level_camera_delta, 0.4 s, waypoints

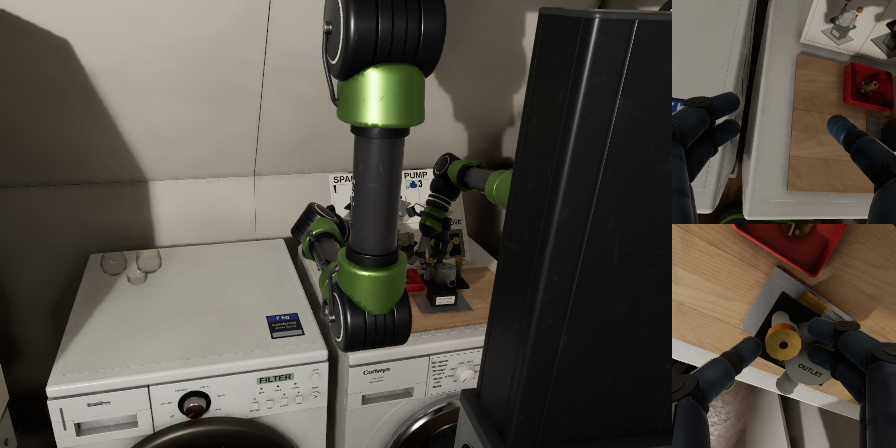R 264 638 1254, 4 100 7, 67 -7 74, 35, tips 0 -26 145, 12 26 147, -12 25 147. L 30 589 1157, -4 74 67, 94 -19 27, 67, tips 0 43 146, 12 -41 146, -12 -42 147. Base. Camera 772, 1 40 92, 100 -3 0

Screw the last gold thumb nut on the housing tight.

R502499501500368498501t500500500i500499500m500500500 L500500500500500500501i500499500m500499500 B500500500
